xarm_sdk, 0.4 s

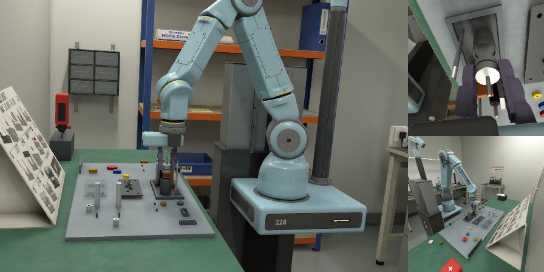R 113 -346 93, 0 0 -100, 0 -100 0, 23. Base. Camera 1244 -527 383, -96 23 -18, 22 97 6
arm.set_servo_cartesian([112.7, -346.5, 93.3, -179.8, 0.2, 0.1])
arm.set_gripper_position(266)
base.move(0.0, 0.0, 0.0)

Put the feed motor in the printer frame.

arm.set_servo_cartesian([113.3, -346.2, 84.3, -180.1, 0.2, 0.1])
arm.set_gripper_position(165)
base.move(-0.2, -0.1, 0.0)
